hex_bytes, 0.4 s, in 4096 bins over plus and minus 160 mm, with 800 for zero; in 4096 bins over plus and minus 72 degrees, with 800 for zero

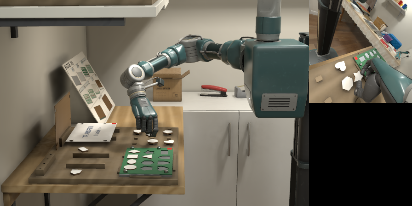R -23 517 1714, 0 100 1, 42 1 -91, 10, tips 18 29 107, 18 63 108, 6 44 66, -10 42 59, -22 41 54. Base. Camera 571, 0 23 97, 100 1 0

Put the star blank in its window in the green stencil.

619B7F86B7FC804730FFF8058138008047F08008008007EF7FF8077F37FD80B7F0800800800
